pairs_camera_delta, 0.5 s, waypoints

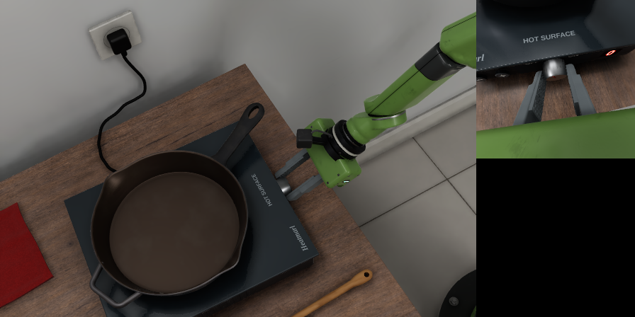R 82 51 1155, -63 54 56, -43 -84 33, 34. Camera 1057, -11 -50 -86

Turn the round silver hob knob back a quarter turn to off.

position x=+2 y=+1 z=-2 rotation rx=+21.4 ry=-9.8 rz=+2.5 grip=-6
